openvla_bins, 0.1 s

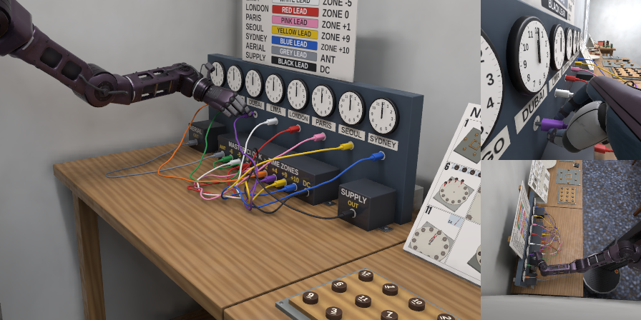R 15 -124 1531, 70 60 39, 47 3 -88, 3, tips 12 29 104, 13 51 105, 5 38 53, -9 36 47, -18 35 43. Base. Camera 492, 0 -95 -31

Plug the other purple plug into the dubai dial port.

129 128 129 128 128 128 0 128 131 126 129 125 126 128 128 128 128 128 128 128 128 128 128 128 128
